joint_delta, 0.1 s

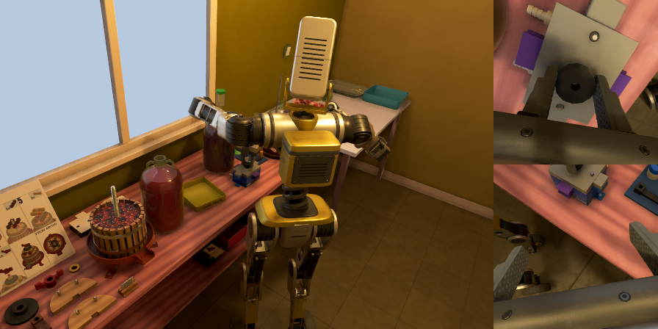R joints 34 45 -28 109 -89 85 -48, 414 -138 248, 1 68 -73, 100 -1 1, 110. L joints 86 28 -116 96 80 -59 -143, 435 103 97, 5 -4 -100, -58 -82 0, 39. Torso joints 476. Base. Camera -1042 416 999, 84 -18 -52, -16 -98 7

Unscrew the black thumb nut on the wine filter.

R501500500500500501501500 L500497500503488490715490 B500500500
